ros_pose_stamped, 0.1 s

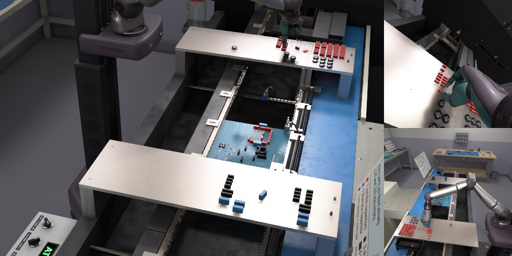R 650 99 287, 0 2 -100, 1 100 2, 6, tips 15 32 124, 16 62 126, 6 44 74, -9 40 66, -21 39 59. Base. Camera 823 -1840 1196, -22 79 -57, 96 27 1
pose: {position: {x: 0.6499, y: 0.0989, z: 0.2865}, orientation: {x: 0.003, y: 1.000, z: 0.012, w: 0.001}}
gripper: {position: 0.0059}
thumb: {thumb_x: 0.0148, thumb_y: 0.0320, thumb_z: 0.1244}
index: {index_x: 0.0155, index_y: 0.0620, index_z: 0.1257}
middle: {middle_x: 0.0063, middle_y: 0.0438, middle_z: 0.0744}
ring: {ring_x: -0.0094, ring_y: 0.0398, ring_z: 0.0655}
little: {little_x: -0.0208, little_y: 0.0391, little_z: 0.0593}
base: {forward: 0.0000, left: 0.0000, turn_left: 0.000}

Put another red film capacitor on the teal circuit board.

pose: {position: {x: 0.6496, y: 0.0997, z: 0.2844}, orientation: {x: 0.003, y: 1.000, z: 0.013, w: 0.002}}
gripper: {position: 0.0058}
thumb: {thumb_x: 0.0147, thumb_y: 0.0322, thumb_z: 0.1243}
index: {index_x: 0.0148, index_y: 0.0628, index_z: 0.1259}
middle: {middle_x: 0.0063, middle_y: 0.0440, middle_z: 0.0742}
ring: {ring_x: -0.0094, ring_y: 0.0399, ring_z: 0.0656}
little: {little_x: -0.0206, little_y: 0.0390, little_z: 0.0593}
